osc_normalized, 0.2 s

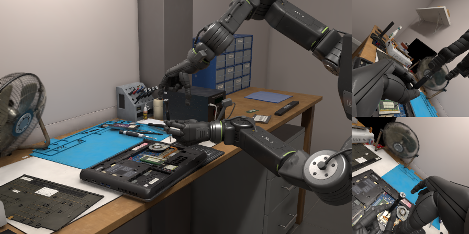R 592 -166 204, 12 5 -99, 82 -57 7, 49, tips 13 -3 104, 13 81 105, 5 36 62, -8 34 55, -18 33 50. L 606 -155 135, 71 -71 0, -71 -71 0, 5, tips 15 -30 104, 20 -48 106, 5 -47 104, -9 -36 47, -18 -35 42. Camera 730 846 450, -14 -95 -28, -99 14 0

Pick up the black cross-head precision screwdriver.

[-0.002, -0.002, 0.002, 0.014, -0.024, 0.000, 0.17, 0.001, 0.047, -0.058, 0.001, -0.056, -0.053, 0.000, 0.000, 0.000, 0.000, 0.000, 0.000, 0.000, 0.000, 0.000, 0.000, 0.000, 0.000, 0.000, 0.000, 0.000, 1.00, 0.000, 0.000, 0.000, 0.000, 0.000, 0.000, 0.000, 0.000, 0.000, 0.000, 0.000, 0.000, 0.000, 0.000, 0.000]
